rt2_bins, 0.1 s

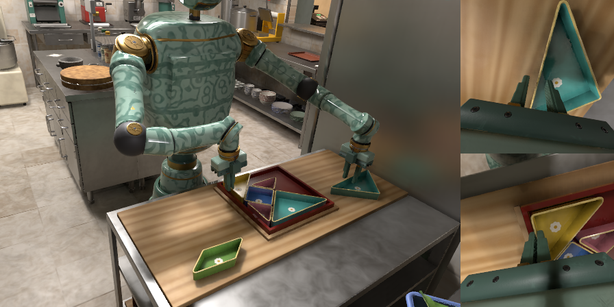R 369 -69 54, 1 11 -99, 14 98 11, 3. L 579 351 46, 0 0 -100, 100 -7 0, 30. Base. Camera 1041 -746 681, -63 62 -47, 67 74 8

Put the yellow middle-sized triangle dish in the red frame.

0 128 128 128 128 128 128 218 127 128 128 128 126 128 255 128 128 128
